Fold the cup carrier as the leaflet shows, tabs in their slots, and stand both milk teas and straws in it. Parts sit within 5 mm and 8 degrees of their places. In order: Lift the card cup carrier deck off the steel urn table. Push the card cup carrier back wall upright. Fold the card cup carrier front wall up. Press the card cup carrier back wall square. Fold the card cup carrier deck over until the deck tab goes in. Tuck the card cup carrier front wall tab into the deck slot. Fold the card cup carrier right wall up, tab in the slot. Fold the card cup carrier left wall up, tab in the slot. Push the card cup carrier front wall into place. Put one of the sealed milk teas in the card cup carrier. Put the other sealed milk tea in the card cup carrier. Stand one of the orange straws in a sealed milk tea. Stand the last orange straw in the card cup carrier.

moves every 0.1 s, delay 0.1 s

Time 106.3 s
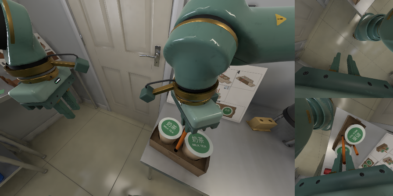C544 R528564285520598504482500598011e589510283 L445562295500600500505500400022e376524278

R497503498
R499503499
hold
hold
hold
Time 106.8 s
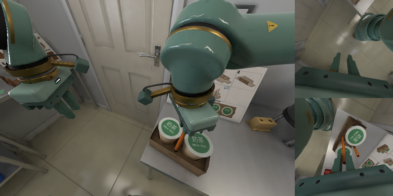C544 R527565285520598504482500598011e588510283 L445562295500600500505500400022e376524278

R500501499
R501502499
R501503499
R500504499
R500506499
R500507500
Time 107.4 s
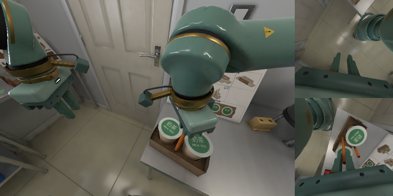C544 R527568284520598504482500598011e589512284 L445562295500600500505500400022e376524278

R500505500
hold
hold
hold
R500509499
R500520499
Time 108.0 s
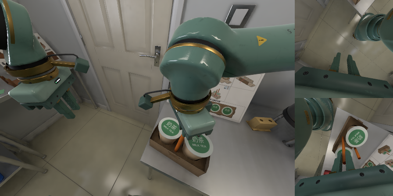C544 R527569285520598504482500598011e588513285 L445562295500600500505500400022e376524278

R500526500
R500525500
R500520499
R500513499500500500517
R500507499
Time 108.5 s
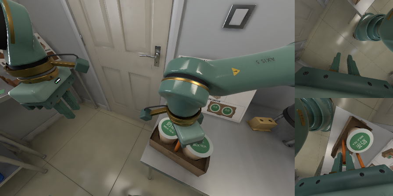C544 R527581285520598503482500598011e588520287 L445562295500600500505500400022e376524278

hold
hold
hold
hold
R500484500
R502469499500500500503
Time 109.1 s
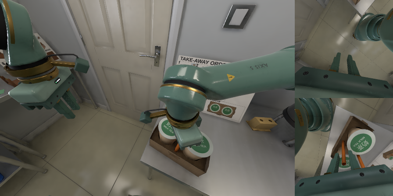C544 R527580284520598503482501598028e588519287 L445562295500600500505500400022e376524278

R509457495
R519454490
R529460486
R534471483500500500529
R530481485e530494477
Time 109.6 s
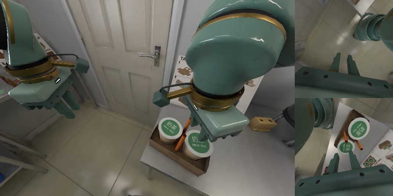C544 R538560280520598504482499598060e600507276 L445562295500600500505500400022e376524278

R521488489e519499485
R510494494e508498492
Re502499498
hold
hold
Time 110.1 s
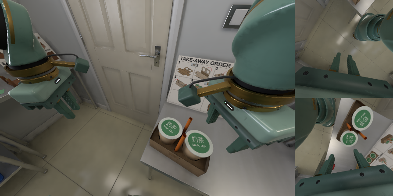C544 R543557277520598504482500598060e605507272 L445562295500600500505500400022e376524278

R501500500
hold
hold
hold
hold
hold
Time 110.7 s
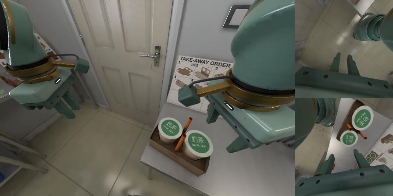C544 R543557277520598504482500598060e605507272 L445562295500600500505500400022e376524278

hold
hold
hold
hold
hold
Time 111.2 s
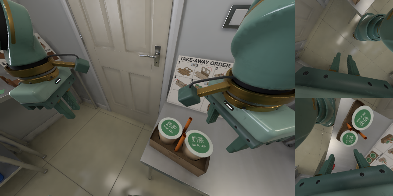C544 R543557277520598504482500598060e605507272 L445562295500600500505500400022e376524278

done
